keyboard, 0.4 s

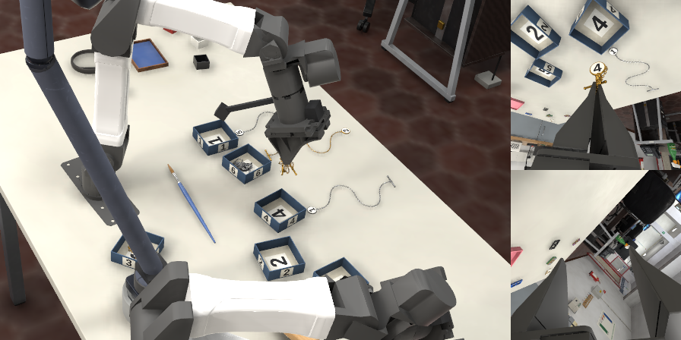R 346 968 786, 63 50 59, -29 -55 78, 75. L 155 950 1116, 38 91 -15, 40 -1 92, 2. Camera 1088, 7 66 75, 99 -10 0

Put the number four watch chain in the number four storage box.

L> a5 f35 j1 x2
